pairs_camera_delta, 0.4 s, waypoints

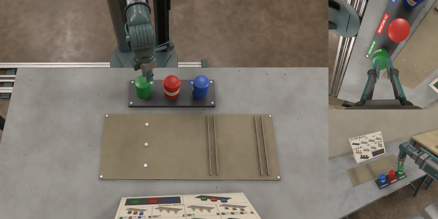R -60 -120 1184, 3 42 91, 50 78 -38, 16. Base. Camera 1167, -2 -42 -91

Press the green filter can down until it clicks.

position x=-22 y=+10 z=+23 rotation rx=-0.2 ry=-0.7 rz=+0.4 | base forward=+0 left=-1 turn_left=+0.0
